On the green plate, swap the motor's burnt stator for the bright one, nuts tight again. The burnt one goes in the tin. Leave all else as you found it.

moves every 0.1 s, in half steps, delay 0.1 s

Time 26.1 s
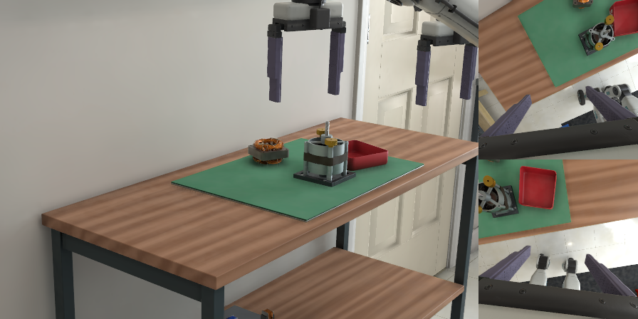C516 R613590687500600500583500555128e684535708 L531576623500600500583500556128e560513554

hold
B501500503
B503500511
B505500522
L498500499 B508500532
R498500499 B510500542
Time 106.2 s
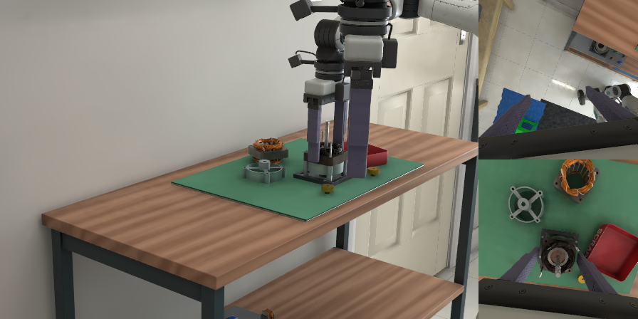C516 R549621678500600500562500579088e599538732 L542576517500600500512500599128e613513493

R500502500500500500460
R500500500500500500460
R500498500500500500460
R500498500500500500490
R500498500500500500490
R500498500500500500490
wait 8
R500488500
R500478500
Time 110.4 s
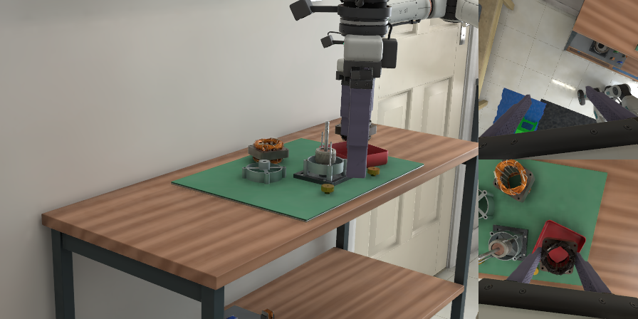C516 R569614709500600500562500579075e631541751 L542576517500600500512500599128e613513493

R501522498
R501532498
R500538500
R500536500
R500524500
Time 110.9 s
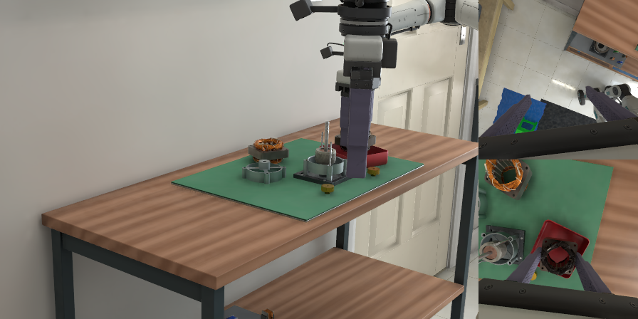C516 R569621709500600500562500579075e630543751 L542576517500600500512500599128e613513493

R501512498
R500506500
R500506500e500494500
hold
hold
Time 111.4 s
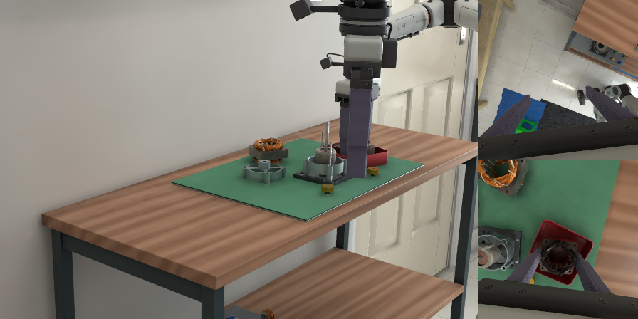C516 R569627709500600500562500579075e629544751 L542576517500600500512500599128e613513493

hold
R500500500500500500511
hold
hold
hold
hold
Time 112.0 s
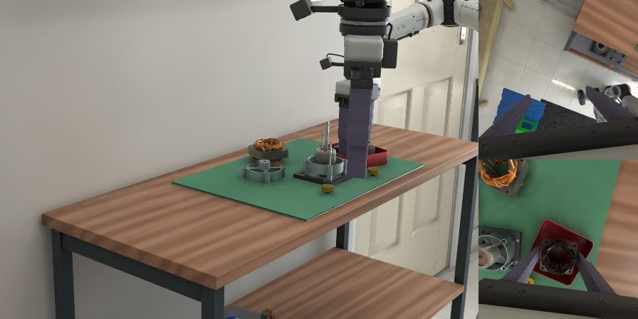C516 R569627709500600500562500579086e629544751 L542576517500600500512500599128e613513493

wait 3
R503502500
hold
R500502500
hold
hold
R500488500
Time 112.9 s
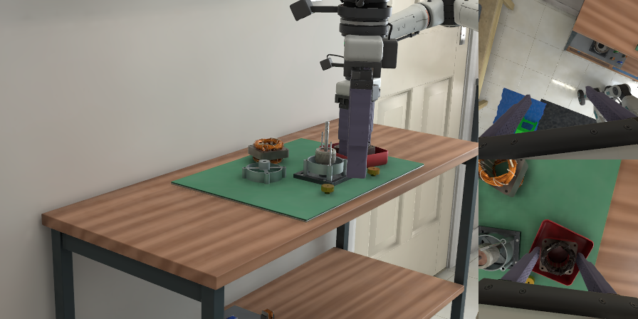C516 R569627709500600500562500579086e629544751 L542576517500600500512500599128e613513493

R500472500
R500454500
R498440499
R487430500500504500500
R472430500500510500503
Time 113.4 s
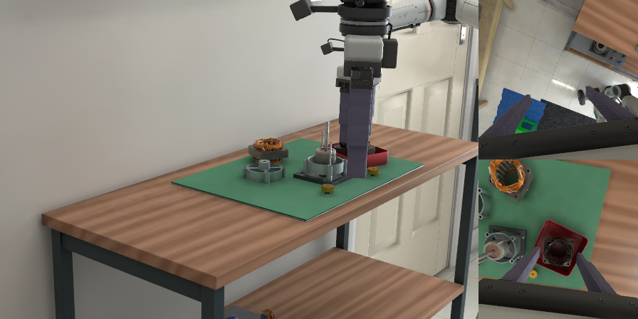C516 R568616709500600500562500578086e631542751 L542576517500600500512500599128e613513493

R446440499498516499500
R423456498498518499504e438466471
R409474497500518500500
R404488496502520501500
R403502497502520501500
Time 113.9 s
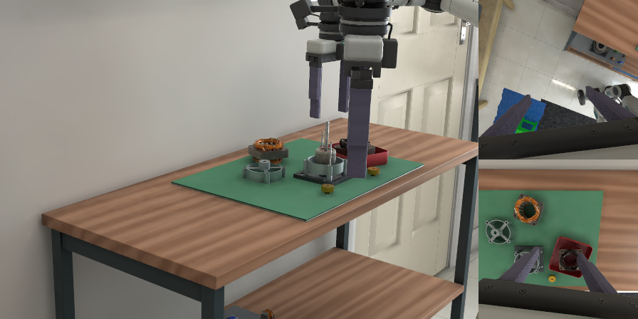C516 R550603708500600500573500568090e618535745 L542576516500600500512500599128e613513493

R402510499502520501500
R405522499502520501500
R408532498500518503500
R420540499500516503500
R438544500502514501500
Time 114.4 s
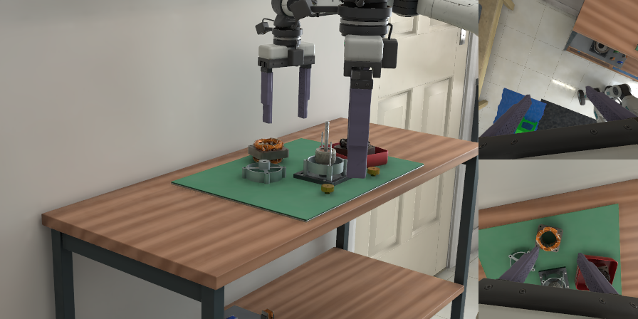C516 R525608707501600500584500554090e598536731 L542576516500600500512500599128e613513493

R462540502502510501500
R483530502500506503500
R496516502
R499506502
hold
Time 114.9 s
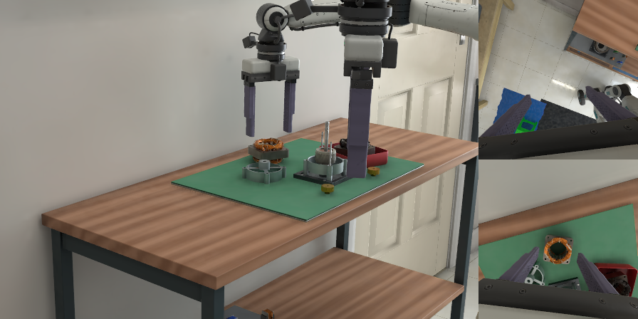C516 R518616707500600500588500548090e591541724 L542576517500600500512500599128e613513493

hold
R501510498
R501522498e498502499
R501538498
R500544500
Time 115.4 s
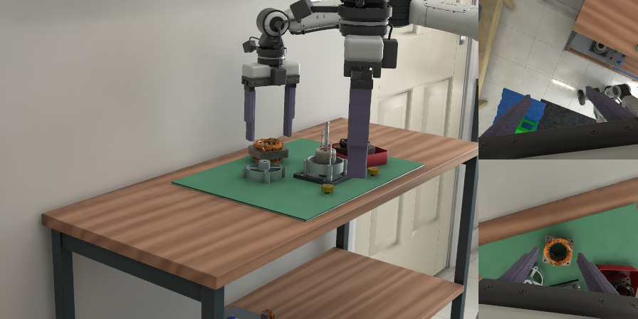C516 R518619707500600500588500548090e590542724 L542576517500600500512500599128e613513493

R500542500
R499530502
R500518500
R500508500
hold
